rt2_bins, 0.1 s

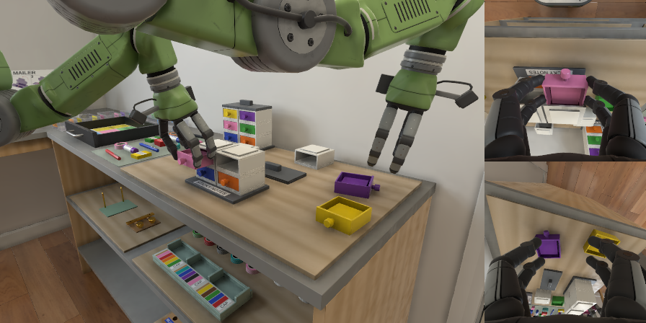R 557 -289 110, -6 20 -98, -95 -30 0, 72, tips 18 -44 147, 18 43 147, -18 43 147, -18 -43 147. L 355 38 91, 29 -3 -96, 2 100 -3, 62, tips 18 39 146, 18 -39 146, -18 -39 147, -18 39 147. Base. Camera 9 -479 275, 66 69 -32, 72 -70 -2

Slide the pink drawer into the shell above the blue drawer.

0 128 128 128 128 128 128 110 128 128 128 128 128 128 128 128 128 128 128 128 128 128 127 128 128 126 160 128 130 129 128 125 129 128 125 129 128 131 129 128 128 128
